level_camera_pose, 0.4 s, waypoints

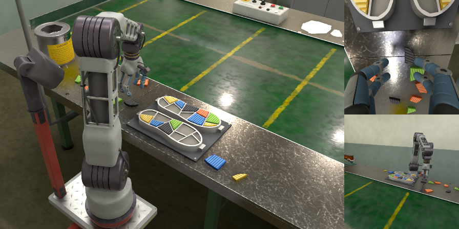R -150 809 1190, -5 100 6, -62 2 -78, 54, tips 19 -35 147, 18 35 147, -18 35 147, -18 -35 147. Camera 879, 1 62 78, 100 -2 0
R462702548495600506438502422054t500500500i500500500m500500500r500500500

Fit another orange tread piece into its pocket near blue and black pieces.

R423708553500600500462500408054
